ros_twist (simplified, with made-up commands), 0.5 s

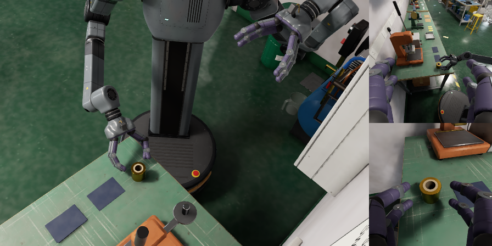R 482 -146 64, 68 46 -56, 56 -83 0, 86, tips 22 -53 176, 22 52 176, -22 52 176, -22 -52 176. L 366 228 538, 50 -68 -53, -81 -59 -1, 151, tips 22 88 176, 22 -88 176, -22 -88 176, -22 88 176. Camera 1161 -52 1257, -59 6 -80, -2 100 9

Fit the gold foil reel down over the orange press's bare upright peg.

right_twist: {linear: {x: 0.039, y: 0.026, z: -0.046}, angular: {x: 0.00, y: 0.00, z: -0.02}}
right_gripper: {position: 0.069}
right_thumb: {thumb_x: 0.000, thumb_y: 0.015, thumb_z: 0.000}
right_index: {index_x: 0.000, index_y: -0.015, index_z: 0.000}
right_middle: {middle_x: 0.000, middle_y: -0.015, middle_z: 0.000}
right_ring: {ring_x: 0.000, ring_y: 0.015, ring_z: 0.000}
left_twist: {linear: {x: 0.000, y: 0.000, z: 0.000}, angular: {x: 0.00, y: 0.00, z: 0.00}}
left_gripper: {position: 0.151}
left_thumb: {thumb_x: 0.000, thumb_y: 0.000, thumb_z: 0.000}
left_index: {index_x: 0.000, index_y: 0.000, index_z: 0.000}
left_middle: {middle_x: 0.000, middle_y: 0.000, middle_z: 0.000}
left_ring: {ring_x: 0.000, ring_y: 0.000, ring_z: 0.000}
